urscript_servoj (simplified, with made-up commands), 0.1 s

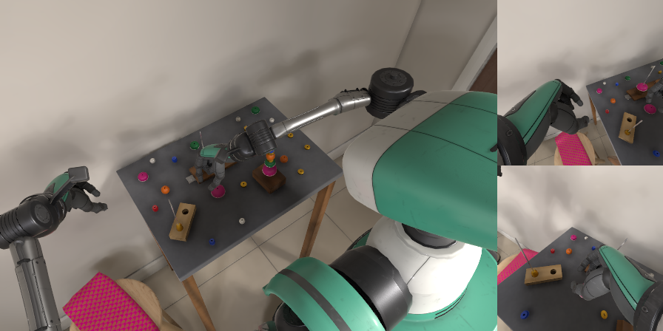R joints 97 18 -91 100 -126 58 -92, 509 151 97, -9 40 -91, 98 21 0, 13, tips 15 27 124, 15 66 125, 6 43 74, -10 40 66, -21 39 60. L joints 63 87 -37 98 105 -64 17, 527 390 221, 1 -42 -91, -100 0 -1, 13, tips 15 -27 124, 15 -66 125, 6 -44 74, -10 -40 66, -22 -39 59. Torso joints 190. Base. Camera 39 348 841, 48 -34 -81, -59 -81 -1
right: servoj([1.6908, 0.3104, -1.5873, 1.7370, -2.2055, 1.0088, -1.6086])
right: rq_move(221)
right: set_thumb([0.015, 0.027, 0.124])
right: set_index([0.015, 0.066, 0.125])
right: set_middle([0.006, 0.043, 0.074])
right: set_ring([-0.010, 0.040, 0.066])
right: set_little([-0.021, 0.039, 0.060])
left: servoj([1.1040, 1.5225, -0.6387, 1.7116, 1.8331, -1.1131, 0.2973])
left: rq_move(220)
left: set_thumb([0.015, -0.027, 0.124])
left: set_index([0.015, -0.066, 0.125])
left: set_middle([0.006, -0.044, 0.074])
left: set_ring([-0.010, -0.040, 0.066])
left: set_little([-0.022, -0.039, 0.059])
set_torso([0.190])
set_base([0.000, 0.000, 0.0000])

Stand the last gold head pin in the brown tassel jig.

right: servoj([1.6789, 0.1461, -1.5975, 1.6504, -2.2676, 1.0620, -1.5035])
right: rq_move(224)
right: set_thumb([0.015, 0.027, 0.125])
right: set_index([0.015, 0.067, 0.125])
right: set_middle([0.007, 0.044, 0.074])
right: set_ring([-0.009, 0.040, 0.066])
right: set_little([-0.020, 0.039, 0.060])
left: set_index([0.015, -0.066, 0.126])
left: set_little([-0.021, -0.040, 0.059])
set_base([0.000, 0.000, -0.0002])
